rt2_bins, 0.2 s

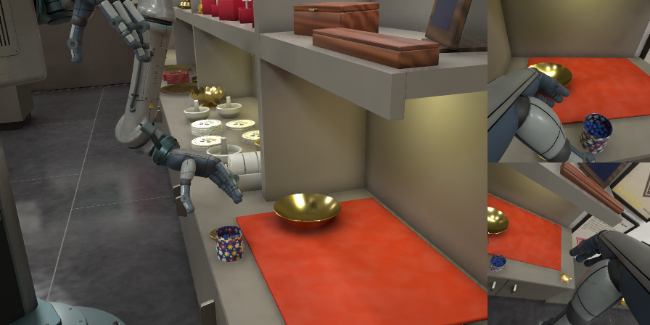R 499 0 865, 0 0 -100, 91 41 0, 93, tips 15 -10 122, 21 103 119, 4 105 123, -13 105 119, -28 101 98. L 507 196 553, 60 -35 -72, -56 -83 -6, 86, tips 15 3 122, 21 -97 121, 4 -98 123, -12 -98 120, -28 -97 101. Camera 1102 -496 946, -57 76 -33, 81 58 -6

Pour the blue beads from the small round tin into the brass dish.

0 128 128 128 128 128 128 0 128 128 128 128 128 128 128 128 128 128 128 128 128 128 128 136 124 120 128 128 128 58 128 126 128 128 129 129 128 130 128 128 129 128 128 129 128
